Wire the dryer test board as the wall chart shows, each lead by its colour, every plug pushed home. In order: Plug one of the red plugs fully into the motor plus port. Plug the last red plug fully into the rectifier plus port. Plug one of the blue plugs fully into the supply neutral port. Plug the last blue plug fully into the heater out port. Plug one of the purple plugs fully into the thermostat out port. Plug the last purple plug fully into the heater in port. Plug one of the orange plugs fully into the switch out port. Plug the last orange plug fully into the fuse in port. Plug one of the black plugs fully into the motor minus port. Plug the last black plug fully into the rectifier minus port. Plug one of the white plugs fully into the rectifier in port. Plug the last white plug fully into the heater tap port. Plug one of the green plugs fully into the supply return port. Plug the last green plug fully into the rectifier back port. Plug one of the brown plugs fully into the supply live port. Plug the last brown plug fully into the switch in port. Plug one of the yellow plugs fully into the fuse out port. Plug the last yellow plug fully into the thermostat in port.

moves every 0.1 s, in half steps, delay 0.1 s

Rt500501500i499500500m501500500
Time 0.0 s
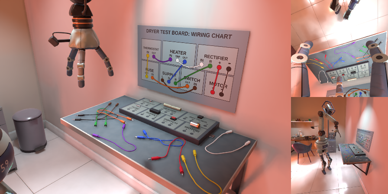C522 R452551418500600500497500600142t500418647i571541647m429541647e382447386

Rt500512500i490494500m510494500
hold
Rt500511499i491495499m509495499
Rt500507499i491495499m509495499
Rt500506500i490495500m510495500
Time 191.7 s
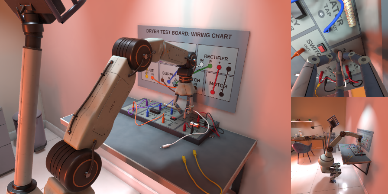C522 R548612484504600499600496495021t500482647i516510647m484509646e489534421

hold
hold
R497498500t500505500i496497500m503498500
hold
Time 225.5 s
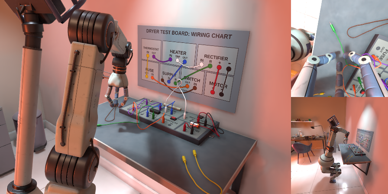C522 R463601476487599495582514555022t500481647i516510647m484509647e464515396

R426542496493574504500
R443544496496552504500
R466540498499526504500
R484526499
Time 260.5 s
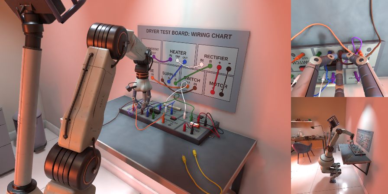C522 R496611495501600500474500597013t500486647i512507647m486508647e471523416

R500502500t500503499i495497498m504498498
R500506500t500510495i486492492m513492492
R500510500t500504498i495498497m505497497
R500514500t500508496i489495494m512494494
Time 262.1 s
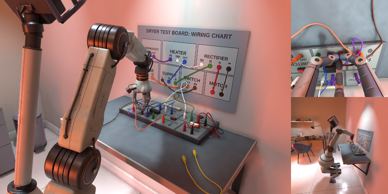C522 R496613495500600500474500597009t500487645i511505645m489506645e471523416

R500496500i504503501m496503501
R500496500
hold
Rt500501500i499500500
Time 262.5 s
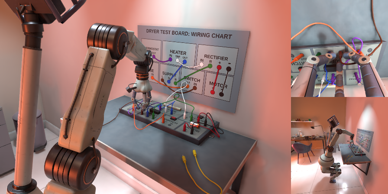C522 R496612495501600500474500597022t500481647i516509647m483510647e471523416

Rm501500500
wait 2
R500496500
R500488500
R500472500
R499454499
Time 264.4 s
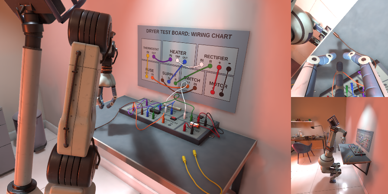C522 R452600471493599488544514589021t500482646i516509647m484510646e463514396

R451558479494526503500
R478550488497512503500
R494534495
R500518500500502500500
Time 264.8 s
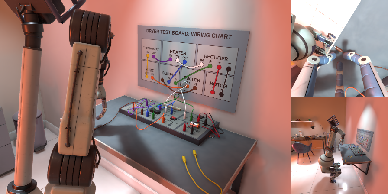C522 R441612466488598485561519577021t500482646i516509647m484510646e463515398

R500506500
R500502500
hold
hold
R499506499t500502499i497498499m502498499
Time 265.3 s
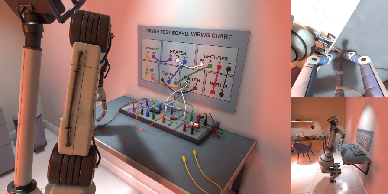C522 R441614466488598485561519577021t500482646i516509647m484510646e462515399

R497514494t500505498i493496497m507495497
R497526492t500502499i497498499m502498499
R497534489t500504499i495497498m505497498
R497534492500502500500t500498502i503502502m497502502
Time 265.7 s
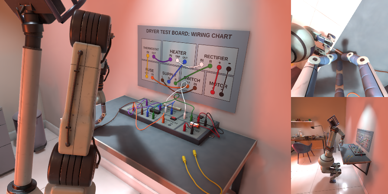C522 R440617465488598485561519577012t500485645i512507645m488507645e462515399

R497530494
R497522497t500497501
R499516499t500499500
R500510500i501500500
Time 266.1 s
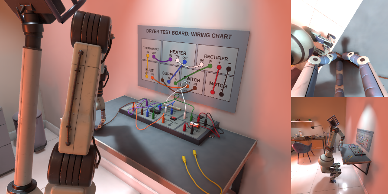C522 R440624464488598485562519576017t500483647i514508647m486508647e462516401

R500508500
R499508499499500501500
R497508497497500503500
R497508497497500503500
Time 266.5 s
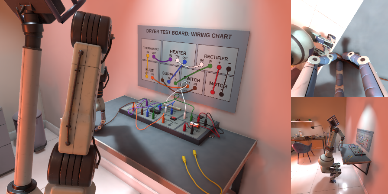C522 R440625463487598484562520576017t500484646i515508647m485508647e462516402

R499508499496500504500t500498502
R499508499494500503500t500497502
R500506497496500502500t500497502
hold
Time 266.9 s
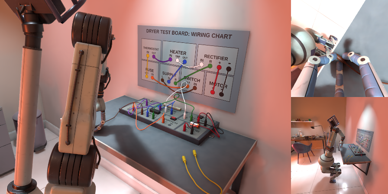C522 R439625463484597481561525575017t500483646i515508647m485509647e462516404

R500506500499500501500i496498500m504497500
R500506500496500504500t500499501
R499506499493498504500t500499500i495498500m505497500
R499508499490498507500i499500500m505498500
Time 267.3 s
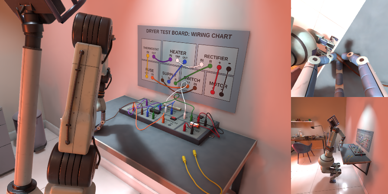C522 R439625463482596479561528575014t500483646i513507647m488507647e462517405

R499508499489500509500t500503499i496498498m504498498
R498508496t500507498i493495496m508496496
Rt500508497i490495495m508496495
R497506497499500501500i490495495m509496495
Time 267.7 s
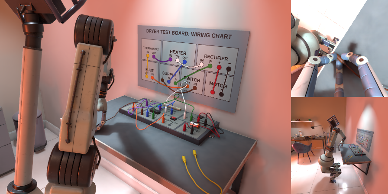C522 R439626463478594474559534573012t500484646i512506646m489506647e462518408

R497506497t500507497i489494494m510495494
hold
R498500496
R500494497
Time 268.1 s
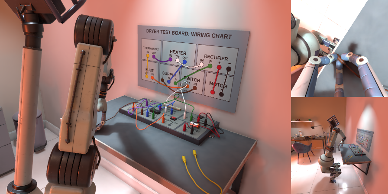C522 R439626463478594473559535573010t500486645i512506646m489506646e462518408

R501478499
R504458501500502497500
R516430501498510493500t500504498m511496494
R530410501497520486500i489495494
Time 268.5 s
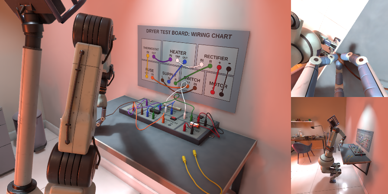C522 R439621463478594473560534573009t500487645i511506646m489505646e462517405

R545406502494534478500
R557410501492544471500
R564416500492548468500i489496495
R569418497492550465500
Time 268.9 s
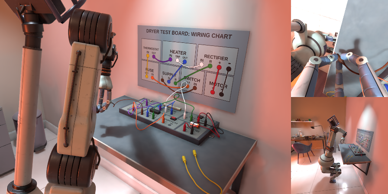C522 R451599463488596474583524551009t500487645i511505646m489505646e463515396

R573420495492552465500
R573424495491550466500i488496494
R576428495491550466500m512497494
R576434495491548466500
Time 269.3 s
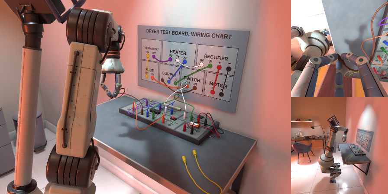C522 R465583462500596471598506519009t500487645i511506646m489505646e463514393

R571444495492544468500
R566454497494538472500
R562474501494532478500
R561494505494530478500
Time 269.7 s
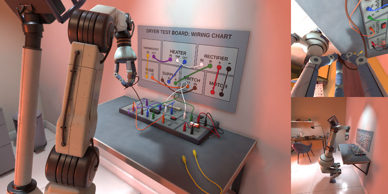C522 R483569460511592464597481482009t500487645i511506646m489505646e464515397

R560520510492532476500i488497494
R561540514494536475500
R567558517494540472500
R570570519492546468500
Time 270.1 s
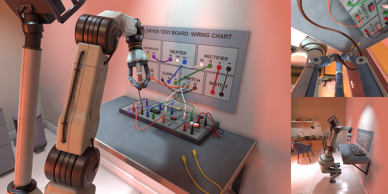C522 R497575462516588455584464459009t500487645i511506646m489505646e466517405

R574574521493548466500t500505497i489494494m511495494
R577574520493548466500
R583570520492548465500
R581566519493546466500t500505498
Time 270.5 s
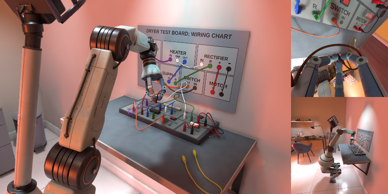C522 R511589466518581445557446438009t500488645i512505646m489505646e472525419

R570572514495540470500
R554578507495532476500
R531570505497520486500
R511552503500508494500
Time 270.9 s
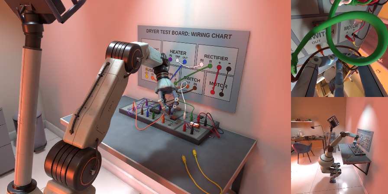C522 R527606469516574435520433429008t500488645i512505646m489505646e481538432

R503532500
R500516500
hold
hold
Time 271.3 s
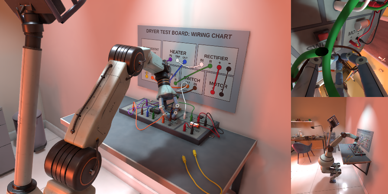C522 R528612469515574434518433428008t500488645i512505646m489505646e483541435

hold
R500504503500500497500
R499506504
R499508504500500497500
R499510501501500496500
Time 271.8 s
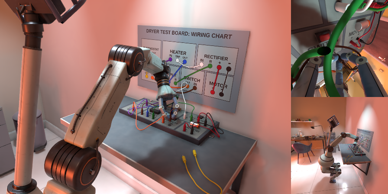C522 R528613469516574434517433428008t500488645i512505646m489505646e483541435

R498510496
R497508492
R498508496
R500508500
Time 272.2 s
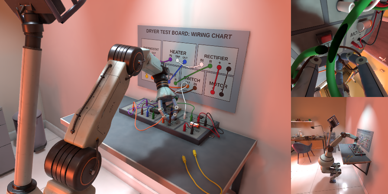C522 R528615469518574435516433428008t500488645i512505646m489505646e482541435

R501510501
R501510499
R500512500
R500512500
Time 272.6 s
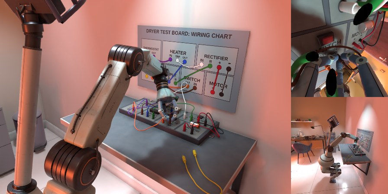C522 R528617469518574435516433428008t500488645i512506646m489505646e482541435

hold
hold
hold
Rt500502499i490495495m509495495
Rt500498501i496498498m503498498
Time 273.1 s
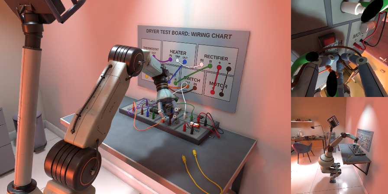C522 R527617469518574435516433428008t500489644i511506646m489506646e483542436

R500504497506498503500t500494502i502502500m497502500
R500502497511496505500t500493503i505503501m495503501
R501498496520492508500t500492503m495503501
R501494496529490511500i504502501
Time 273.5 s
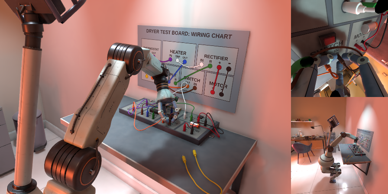C522 R528618469517578440519438424016t500485646i514508646m486508646e482540434

R501490496530490512500t500495501i502501500m498501500
R501488496531490513500t500496501
R501488496531490513500t500500499
R501488496531490513500
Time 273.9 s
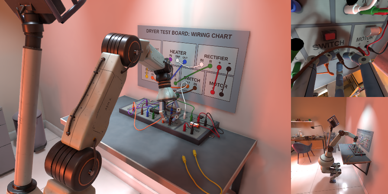C522 R528616468513591461530459414023t500479647i516509647m484510647e480531423

R501486496531490513500t500502499
R503486494531490513500t500501500i501500500
R503486494531488513500
R501486496530490512500
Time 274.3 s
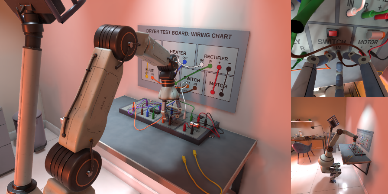C522 R528614468506599484540483410022t500481646i516509646m484510647e477524412

R501488499524492509500
R501492499516494507500
R501496499507498504500
hold
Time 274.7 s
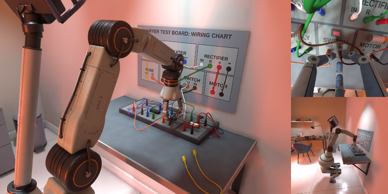C522 R528611468501600499546499411022t500481646i516509646m484510647e475520406

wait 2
R499500501t500505500i496498500m504498500
hold
R499500501t500505500i496498500m504497500
Rt500505500i496498500m504497500
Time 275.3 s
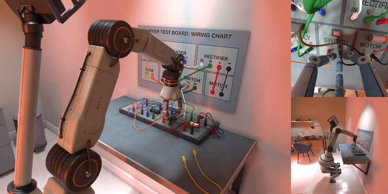C522 R528611468500600500546500411016t500484647i514508646m486508647e475520406

Rt500504500i496498500m504497500
R500502500t500503499i495498498m505497498
R500506500t500512493i484491490m516491490
R500510500t500520488i475486482m524486482
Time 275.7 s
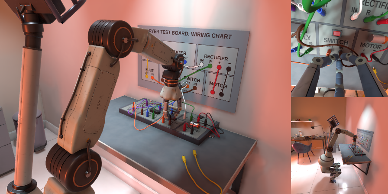C522 R528611468500600500546500411006t500489646i510506646m490505647e475520406

R500514500t500517490
R500520500t500512493i480491487m520491487
R500524500t500512493i480490486m521491486
R500524500i479490486
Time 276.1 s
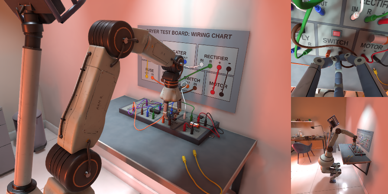C522 R528613468501600500546500411000t500495643i508502644m492501644e475520406

R500526500
R499528501i480491487m520492487
hold
R500526500t500511493
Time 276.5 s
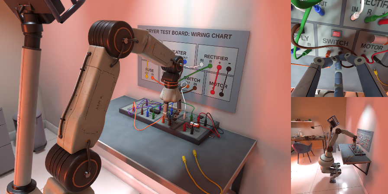C522 R528613468501600500546500411000t500495643i508502644m492501644e475520406

R500516500t500506496i487495492m513496492
R500504500t500495501i499502499m501503499
R500500500t500487503i507507502m493508502
R499496499t500486504i509508503m491509503
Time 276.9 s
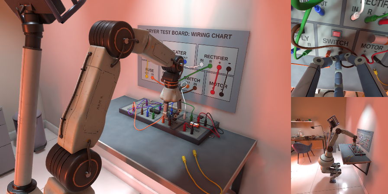C522 R528613468500600500546500411000t500493643i509502644m491502644e475520406

R499494499i509508503m491509503
R500496500t500496501i507506503m495503502
R501498501i505504502m499500501
Ri503503501m501499500
